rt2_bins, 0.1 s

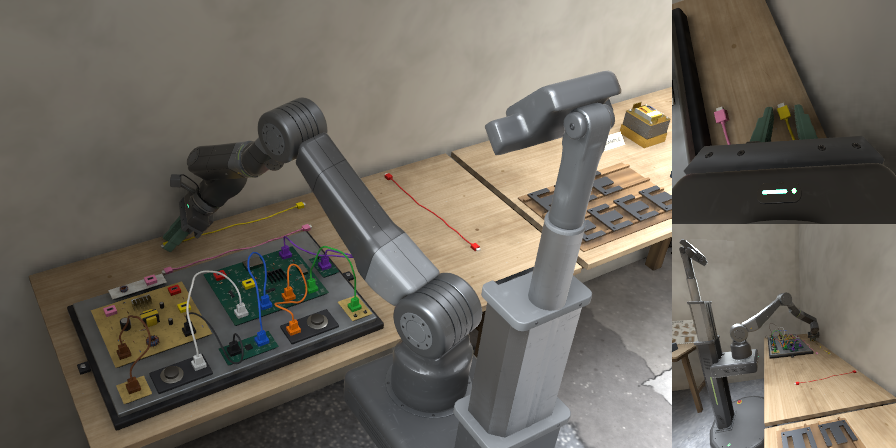R 737 281 16, 19 64 -75, 96 -28 -1, 30. Base. Camera -741 671 1206, 69 -39 -61, -48 -88 2

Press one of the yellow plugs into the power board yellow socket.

0 128 128 128 128 128 128 255 128 128 128
